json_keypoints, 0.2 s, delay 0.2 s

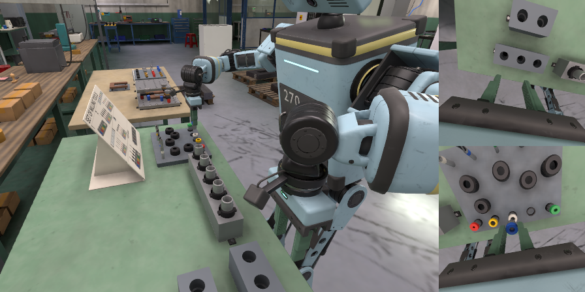R 359 -382 960, 0 0 -100, 0 -100 0, 25. L 378 401 1058, 0 0 -100, -1 -100 0, 46. Base. Camera 592 655 1413, -28 -83 -48, -95 32 1
{"right": {"points": [358.7, -381.6, 1079.7, 358.9, -359.3, 959.7, 358.7, -403.9, 959.7]}, "left": {"points": [377.8, 400.8, 1177.8, 377.3, 367.8, 1057.8, 378.0, 434.0, 1057.8]}, "base": [0.0, 0.0, 0.000]}

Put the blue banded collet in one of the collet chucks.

{"right": {"points": [366.8, -283.6, 1106.2, 366.6, -272.8, 986.2, 366.6, -293.7, 986.2]}, "left": {"points": [377.8, 400.9, 1177.5, 377.4, 367.9, 1057.5, 378.2, 434.2, 1057.6]}, "base": [-0.1, 0.1, 0.000]}
